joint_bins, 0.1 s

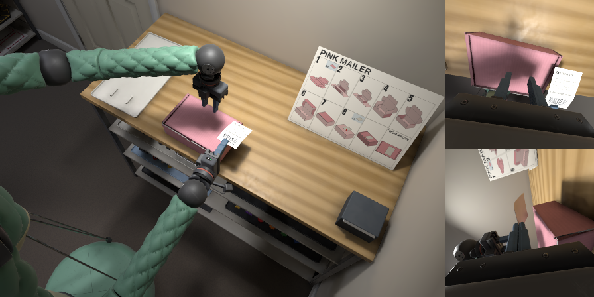R joints -15 10 6 117 33 -17 70, 674 -339 136, 99 9 -7, -7 0 -100, 0. L joints 56 0 -67 75 55 -102 63, 762 -223 160, -8 0 -100, -3 -100 0, 35. Torso joints 915. Base. Camera 216 -646 1095, 40 28 -87, 54 -84 -2

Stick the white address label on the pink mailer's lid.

129 118 124 128 121 127 124 1 128 128 128 128 128 128 128 81 128 128 128 128
